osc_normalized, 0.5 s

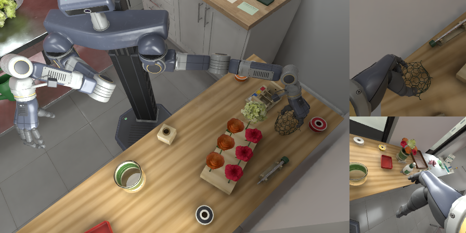R 481 -114 1234, 0 0 -100, 100 0 0, 96, tips 15 -12 123, 21 106 124, 4 106 125, -13 107 122, -28 104 102. L 243 850 962, 0 1 -100, -73 -68 0, 48, tips 15 -4 125, 15 -90 126, 6 -44 75, -10 -40 66, -22 -39 59. Base. Camera 776 408 1938, -47 -9 -88, -9 99 -6

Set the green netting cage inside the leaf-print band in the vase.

[0.000, 0.000, 0.000, 0.000, 0.000, 0.000, -1.00, 0.000, 0.000, 0.000, 0.000, 0.000, 0.000, 0.000, 0.000, 0.000, 0.000, 0.000, 0.000, 0.000, 0.000, 0.000, -0.001, 0.001, -0.029, 0.000, 0.000, 0.000, 0.17, 0.000, -0.052, 0.000, 0.000, 0.026, 0.000, 0.000, 0.000, 0.000, 0.000, 0.000, 0.000, 0.000, 0.000, 0.000, 0.000, 0.000, 0.000]
